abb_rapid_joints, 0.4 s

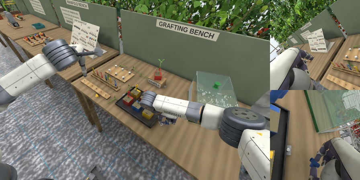R joints 69 5 -99 73 53 -109 123, 520 -59 41, -25 -16 -95, 54 -84 0, 6, tips 18 31 107, 18 61 107, 7 44 68, -10 42 60, -22 40 54. L joints 47 65 -33 127 27 -93 66, 549 375 343, 35 18 -92, -81 -43 -40, 72, tips 15 13 123, 15 -105 123, 6 -43 74, -10 -40 66, -22 -39 59. Torso joints 770. Base. Head 15 45. Camera 129 21 664, 68 18 -71, 26 -97 0
T_ROB_R: MoveAbsJ [68.9,4.7,-99.0,72.6,52.7,-109.5,122.6], vmax, fine, tool0;
T_ROB_R: g_MoveTo 5.7;
T_ROB_R: Set_thumb [17.8,31.5,106.6];
T_ROB_R: Set_index [18.1,60.7,107.3];
T_ROB_R: Set_middle [6.6,43.7,67.8];
T_ROB_R: Set_ring [-10.3,41.5,59.7];
T_ROB_R: Set_little [-21.8,40.4,54.3];
T_ROB_L: MoveAbsJ [46.6,65.4,-33.1,127.1,26.7,-93.0,66.0], vmax, fine, tool0;
T_ROB_L: g_MoveTo 71.9;
T_ROB_L: Set_thumb [15.1,12.6,122.6];
T_ROB_L: Set_index [15.1,-105.5,123.3];
T_ROB_L: Set_middle [6.2,-43.1,74.0];
T_ROB_L: Set_ring [-9.6,-40.4,66.2];
T_ROB_L: Set_little [-21.7,-38.8,59.5];
Set_torso [769.9];
Set_base [0.0,0.0,0.0];
Set_head [14.8,44.9];

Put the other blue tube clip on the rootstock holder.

T_ROB_R: MoveAbsJ [70.1,8.8,-96.7,87.5,41.7,-103.6,139.1], vmax, fine, tool0;
T_ROB_R: g_MoveTo 3.1;
T_ROB_R: Set_thumb [17.8,32.6,105.4];
T_ROB_R: Set_index [18.4,58.7,106.5];
T_ROB_R: Set_middle [6.6,43.7,67.5];
T_ROB_R: Set_ring [-10.5,41.6,59.7];
T_ROB_R: Set_little [-21.1,39.8,53.8];
T_ROB_L: MoveAbsJ [46.4,65.5,-33.2,127.1,26.6,-92.8,66.1], vmax, fine, tool0;
T_ROB_L: g_MoveTo 72.2;
T_ROB_L: Set_thumb [14.7,11.8,123.4];
T_ROB_L: Set_index [15.8,-106.0,123.3];
T_ROB_L: Set_middle [6.2,-43.1,74.1];
T_ROB_L: Set_ring [-9.6,-40.5,65.5];
T_ROB_L: Set_little [-21.6,-38.7,59.5];
Set_torso [771.4];
